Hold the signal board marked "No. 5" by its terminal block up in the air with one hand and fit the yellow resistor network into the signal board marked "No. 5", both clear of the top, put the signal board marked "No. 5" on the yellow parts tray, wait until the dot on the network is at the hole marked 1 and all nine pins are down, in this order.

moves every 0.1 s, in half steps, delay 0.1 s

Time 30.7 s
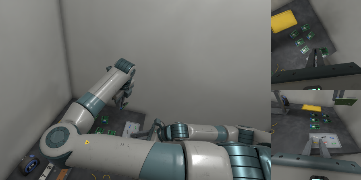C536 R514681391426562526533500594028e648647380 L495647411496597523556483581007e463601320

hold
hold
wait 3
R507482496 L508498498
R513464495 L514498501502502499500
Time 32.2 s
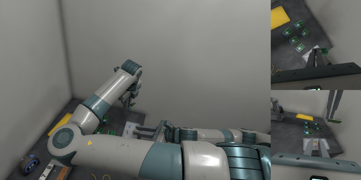C536 R519668395423543546545486588022e653652379 L505648413500597525561480576007e465608325

R526454529537520527500 L558500508503512494500
R529452530537518527500 L554500505502512496500
R529450530537518527500 L550500506502510496500
R534446531537516527500 L544498504502508496500
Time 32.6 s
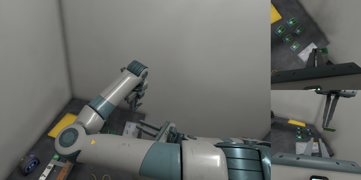C536 R523661400423523560556477580022e656660373 L514648414504597526566478572007e468613330

R538442533536516530500 L537498504502508496500
R543436538535514533500 L532498502
R547424542534508534500 L526500501501506497500
R552416549530502536500 L522500501
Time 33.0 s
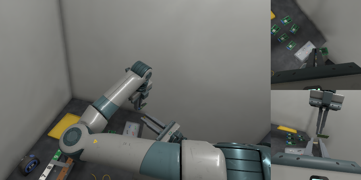C536 R528652406427499568566472570022e660666368 L519648415507596526568476569007e469616333

R540414553523496531500
R520422553516492523500 L509498499
R494440550509494516500
R479462543
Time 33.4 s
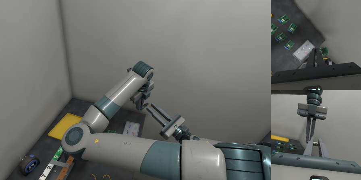C536 R533639415428479566569475568022e666666371 L521648415508596526569476568007e470617335

R475486533
R479500524
R488506516
hold
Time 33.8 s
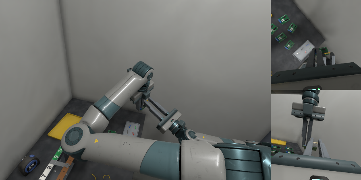C536 R529637420428477565569476568022e663664371 L521648415508596526569476568007e470617335

hold
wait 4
R504496495
hold
hold
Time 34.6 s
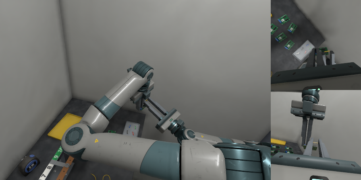C536 R529638420428477565569476568022e662664371 L521648415508596526569476568007e470617335

R502496496
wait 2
R502500499
R503504498
R500506496
R497506490
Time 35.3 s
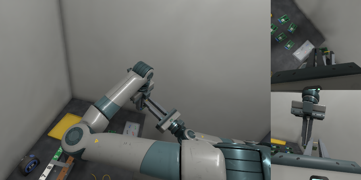C536 R529638420428477565569476568022e662664371 L521648415508596526569476568007e470617335

R496504489
R497500490
hold
hold
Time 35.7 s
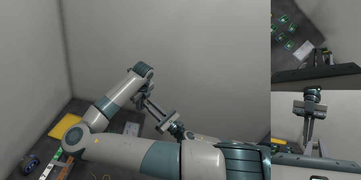C536 R528639419428477565569476568022e661665370 L521648415508596526569476568007e470617335

hold
R502498496
R501500497500498500500
hold
R501498497
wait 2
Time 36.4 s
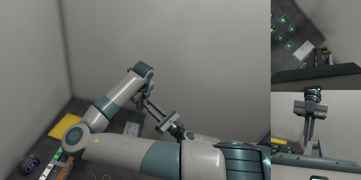C536 R528639419427477565568476569022e661665370 L521648415508596526569476568007e470617335

hold
R503496498
hold
hold
R503498498
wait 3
R503500498500502500500
R505502497498502501500 L502496499501500502500
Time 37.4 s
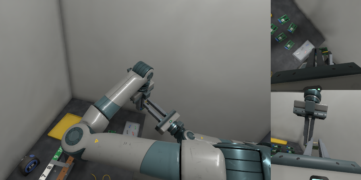C536 R528639419427477564568476569022e662665371 L521648415508596526569476568007e470617335

R507502496499504503500
R509504495498504504500 L502496499
R510506494497506506500
R510506494493508508500
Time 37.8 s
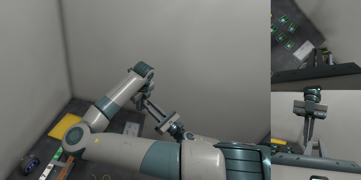C536 R529640419429476566570478567022e661666369 L521649415508596526569476568007e470617335

R510506494491510512500
R509506495492510509500
hold
R506504494502496496500
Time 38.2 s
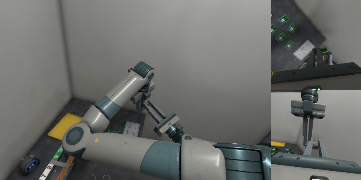C536 R529640419433475570574483565022e659668365 L521649415507596525570477568007e470617335

R506504494508488486500
R506504494508486486500
R506504494504492491500
R506504494498500501500
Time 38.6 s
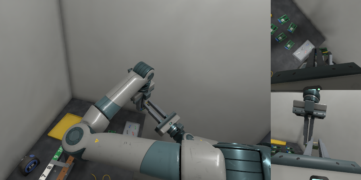C536 R529640419429476566570478568022e661667367 L522649415508596526570476568007e470618335

R504502495494508506500
R504500495494506506500
R502500496497502502500
R503500498
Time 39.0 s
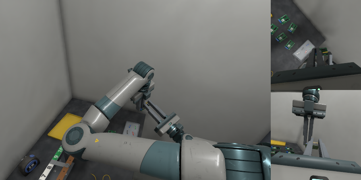C536 R529640418431475568572481566022e660668366 L521649415507596526570477568007e470617335

hold
hold
hold
R501496497501498495500
R496492498505494493500
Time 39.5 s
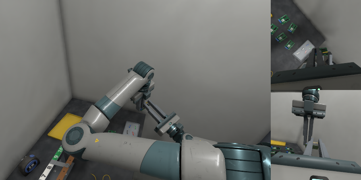C536 R529640419431476568572481567022e660668367 L521649415507596526569477568007e470617335

R496490500504494491500
R496490500503494494500 L502496499
hold
hold
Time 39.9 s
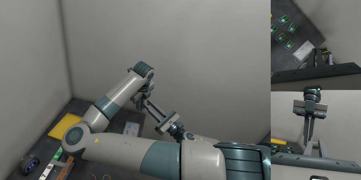C536 R528640419428477566570477568022e661666369 L521648415508596526569476568007e470617335

R501496497502498499500
hold
hold
hold
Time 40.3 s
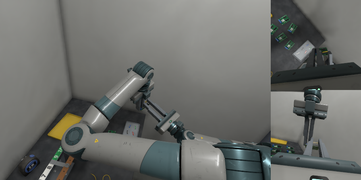C536 R528639419427477565568475569022e661665370 L521648415508596526569476568007e470617335

R503498498498504504500
R506500499497506506500
R506500499497506506500
hold
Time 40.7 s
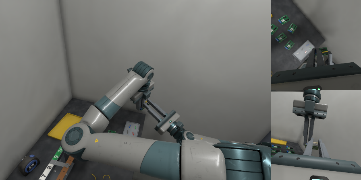C536 R528640419429477566570478568022e660666368 L521648415508596526569476568007e470617335

R505500497498504504500
R505502497
R504502495498502504500
R504502495499502503500
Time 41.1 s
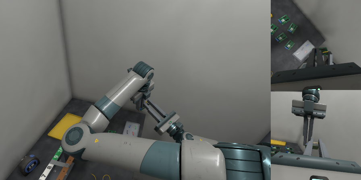C536 R529640419430476568572480567022e660667367 L521649415507596526569476568007e470617335

hold
R505502497
hold
hold
R504500495501498497500
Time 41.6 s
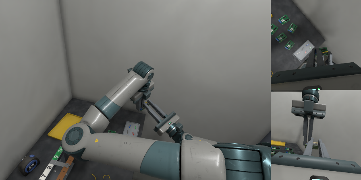C536 R529640419431475568572481566022e659668366 L521649415507596526569476568007e470617335

R504500495503496494500
R503502494504494491500
R505502493
R506504494501496495500
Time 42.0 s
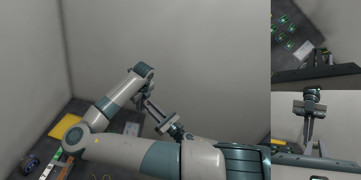C536 R529640419429476566570478567022e661667368 L521649415508596526569476568007e470617335

R506504494499498498500
R506504494496504505500
R505504497493510511500
R505504497491512512500
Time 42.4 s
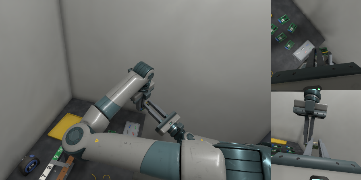C536 R529641419429476566571478567022e662667368 L521649415507596526569477568007e470617335

hold
R504502495498500501500
R504502495504492491500
R504502495506490490500
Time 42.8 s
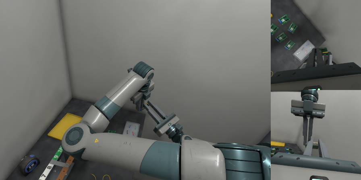C536 R529641419433475570574483565022e658669364 L521649415507596526569477568007e470617335

R503502494506492490500
R503502494503494494500
hold
hold
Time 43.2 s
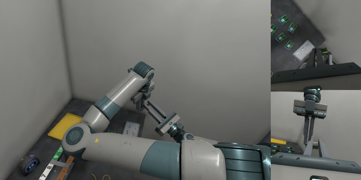C536 R529641418429476566570477568022e662667368 L521649415508596526569476568007e470617335

hold
R504502495
hold
R507504496496506505500
R507504496492510509500
R508504498491512512500
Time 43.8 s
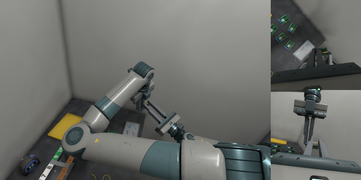C536 R529641418429476567571478567022e661668366 L521649415507596526569477568007e470617335

hold
R504502495497500499500
R504502495504492491500
R503502494505490488500
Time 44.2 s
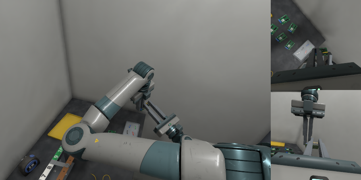C536 R529641418433475570574483565022e659669364 L521649415507596526569477568007e470617335

hold
R504502495500500500500
R505502497495506507500
R505502497492510509500
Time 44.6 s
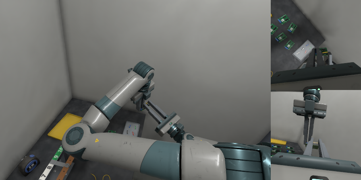C536 R530641418430476567571479567022e661668367 L521649415508596526569477568007e470617335

hold
R504502495499500498500
R504502495504492491500
R504502495506490490500
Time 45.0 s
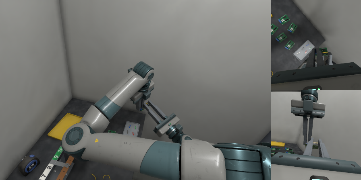C536 R529641418433475570574483565022e659669364 L521649415507596526569476568007e470617335

R504502495504492491500
hold
R503502494501498497500
hold
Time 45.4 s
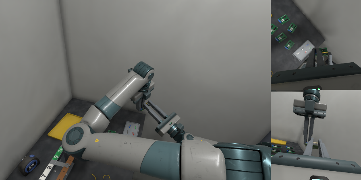C536 R530641418429476567571478567022e661668367 L521649415508596526569476568007e470617335

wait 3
R504504495
hold
hold
R506504494498502501500
R507504496496504505500
R507504496494506506500
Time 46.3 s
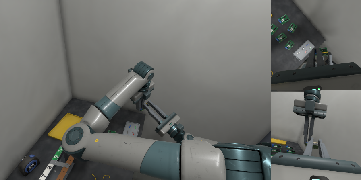C536 R529641418429476566571478567022e661668367 L521649415507596526570477568007e470617335

R507502496494506506500
R504502495494506506500
R505502497
hold
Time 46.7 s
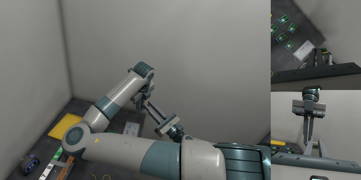C536 R530641418432475569574482565022e659670363 L521649415507596526570477568007e470617335

R505502497498502501500
hold
R504502495
hold
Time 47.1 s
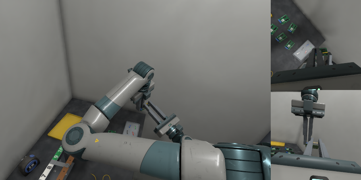C536 R530641418433475570574484565022e659670363 L521649415507596526570477568007e470617335

hold
R504502495501496497500
R503502494503494494500
hold
R503502494501496495500
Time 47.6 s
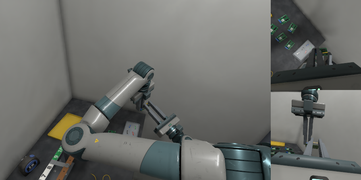C536 R530641418433475569574483565022e659670364 L521649415508596526569476568007e470617335

R504502495
hold
R504502495498502501500
R505502497496504505500
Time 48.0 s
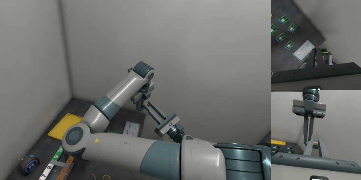C536 R530641418431475568572480566022e660669365 L521649415507596526569477568007e470617335

R505502497494506506500
R505502497492508507500e485504486
R505502497494506506500
R505502497494506506500e490494503
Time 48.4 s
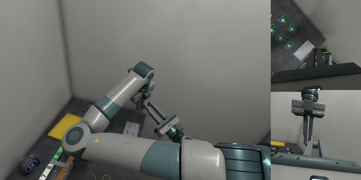C536 R530641418434475571575484564022e658670363 L521649415507596526570477568007e470617335

R503500498498502504500
hold
R501498497501498497500
R501496497
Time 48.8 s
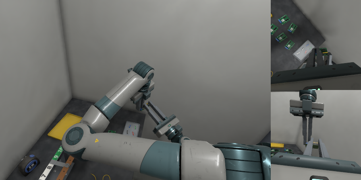C536 R530641418436474572576487563022e658669363 L521649415507596526569477568007e470617335

R501496497502496496500
hold
hold
hold
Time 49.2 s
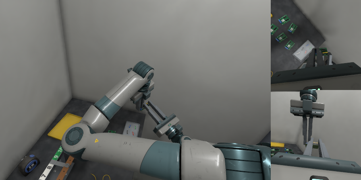C536 R530641418434474571575485564022e658668365 L521649415507596526569476568007e470617335

hold
R501496497500500500510
R502496499500500500503
hold
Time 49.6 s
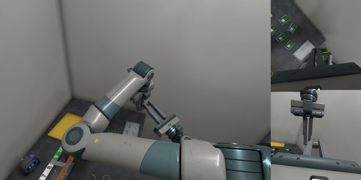C536 R530641419434474571575485564030e658668365 L521648415507596526569476568007e470617335

hold
R502494496
R506492494
R511488491
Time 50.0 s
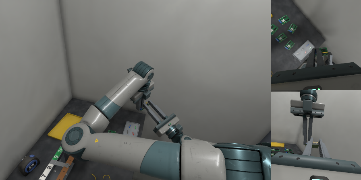C536 R530641419434475571575485564025e658668365 L521648415507596526569476568007e470617335

R516484488500500500509
R518484487505500497500 L500496500500506504500
R519484484512498493500 L497494502501514509500
R517488485521498488500 L494492506503524517500e503494512
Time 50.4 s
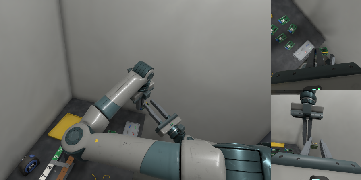C536 R532639417434474570575483564034e660668366 L521648415507596526570476567007e470617335

R514492485528498484500 L491492508504532523500e498478513
R513496486532498479500 L490490511504536527500e501480518
R513502486533498476500 L490488511503538529500e502484520
R511504487532500475500 L490488511503540529500e501480518
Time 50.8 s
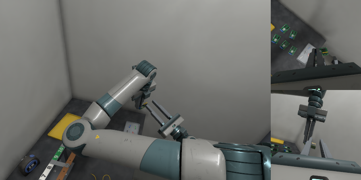C536 R534638415431471566572468562034e664667369 L519647417500596527582484554007e470615337

R509506488531500473500 L493488511503540529500e501478518
R506510490530502471500 L493488511504540530500e500480516
R504512491528504468500 L494486510505540529500
R500514493525504467500 L495486512505540529500
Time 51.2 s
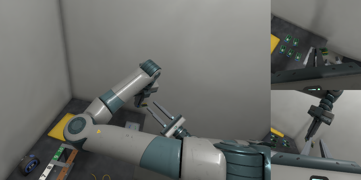C536 R535640414427471561566448554034e669664373 L518646419491595530594498535007e471612340

R499516494524506465500 L495486512505540529500
R494518497521506465500 L497488511503540529500
R490518499518508464500 L500488512504540530500
R487518501516510463500 L502488511504540530500
